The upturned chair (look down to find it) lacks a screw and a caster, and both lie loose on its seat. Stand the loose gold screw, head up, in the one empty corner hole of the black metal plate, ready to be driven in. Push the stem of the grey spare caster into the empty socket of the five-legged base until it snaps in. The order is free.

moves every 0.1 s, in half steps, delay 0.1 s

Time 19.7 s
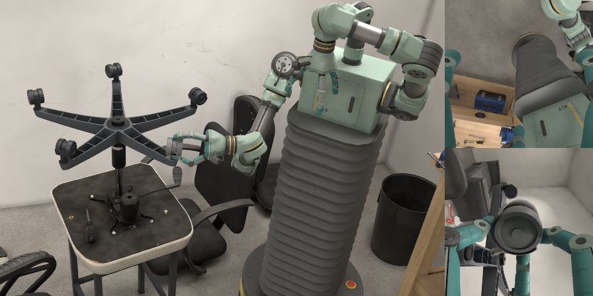C534 R482753621400500492496415553038t500463647i516521643m489513641e544802676 L581702621500600500412500547142t500582647i571459647m429459647e648662611

Rt500518495i497484497m499496500
R504496501498500499500t500519494i496483495m500495499
R503498503494500500500
R502498505487500499500
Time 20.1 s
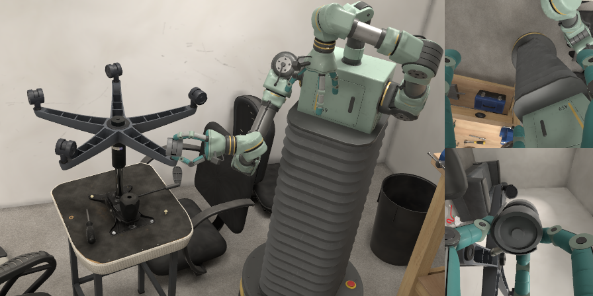C534 R482753621400500492496415553038t500463647i516521643m489513641e544802676 L581702621500600500412500547142t500582647i571459647m429459647e648662611

R501500509482500497500i496483496
R500500511475500497500t500520494i496482496
R500500511469500496500
R499500513467500495500e509504504
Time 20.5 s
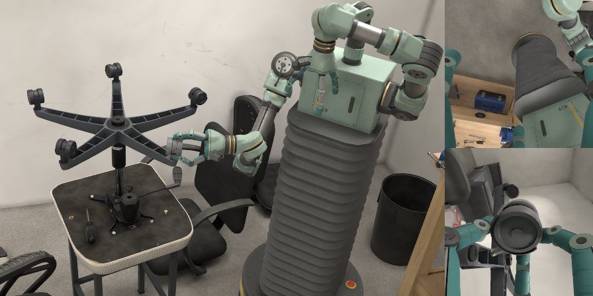C534 R482754622400501492494423564038t500462647i516521643m490513641e546803676 L581703621500600500412500547142t500582647i571459647m429459647e648662611

R501502513467500495500e509504504
R501504513467500495500
R501506513467500495500
R501504513467500495500
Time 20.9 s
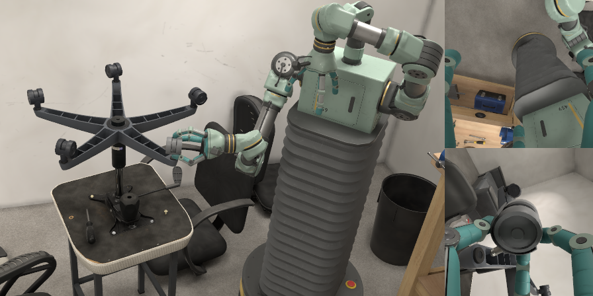C534 R482755624400502492492435575038t500463647i516521643m490513641e547804677 L581702621500600500412500547142t500582647i571459647m429459647e648662611

R501504513467500495500
R499502513472500495500
R500502511479500498500
R501500507487500499500i497481496m499495500
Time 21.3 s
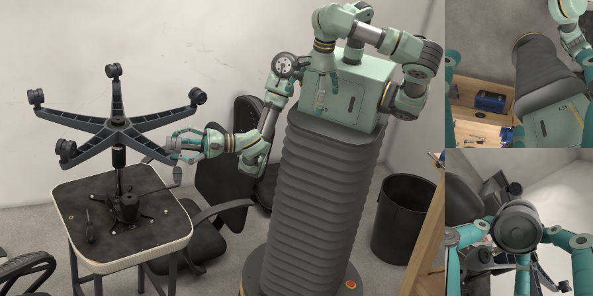C534 R481756626400504491491449586038t500463647i516521643m490513641e551805677 L581703621500600500412500547142t500582647i571459647m429459647e648662611

hold
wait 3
R504496501
R506498500
R507500499
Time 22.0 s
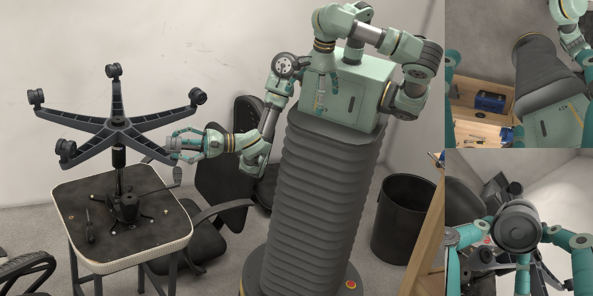C534 R482756626400504491491452587038t500462647i517520644m490513641e552806678 L581702621500600500412500547142t500582647i571459647m429459647e648662611

R507504499t500519494i498481496m497495500
R504506500
R504508501
R502508501t500521494i495480495m499494499
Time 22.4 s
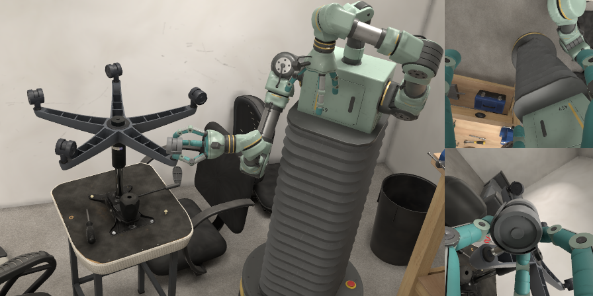C534 R482758626400503491491452587038t500462647i517520644m489512641e552806678 L581702621500600500412500547142t500582647i571459647m429459647e648662611

R501508503t500522493i494480494m501493498
R501508503i493479493
R501512503i494480494m500493499e495504507
R502496501m498493499e500498496
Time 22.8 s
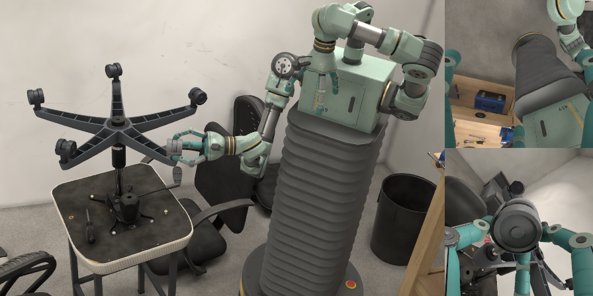C534 R482759626400503491491453588037t500462647i518519644m491513640e552807679 L581702621500600500412500547142t500582647i571459647m429459647e648662611

hold
hold
Ri490480493m497492500
hold
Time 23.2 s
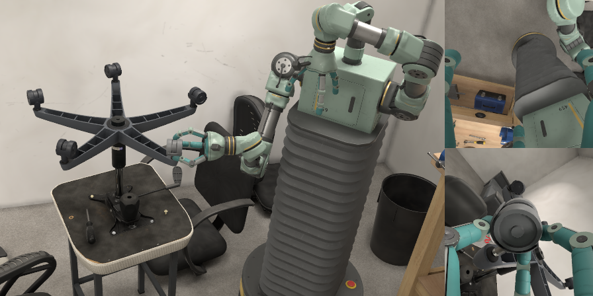C534 R482759626400504491491452587038t500462647i519519644m491513640e553807679 L581703621500600500412500547142t500582647i571459647m429459647e648662611

Ri491481493
hold
R503496503496500499500i494481494
R502494505494500500500
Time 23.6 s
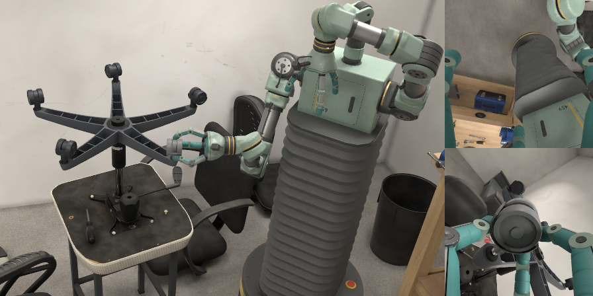C534 R482758626400503491491452587037t500462647i518519644m490512641e553807679 L581702621500600500412500547142t500582647i571459647m429459647e648662611

R502494505494500500500m497493499
R502496505
R503498503
R503500503t500523493i492480493
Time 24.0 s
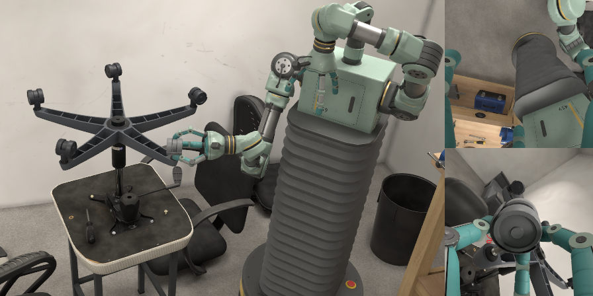C534 R482758626400504491490455589037t500462647i518519644m490512640e553807679 L581703621500600500412500547142t500582647i571459647m429459647e648662611

R503504503m498492500
R503508503
R501512503
R500496500
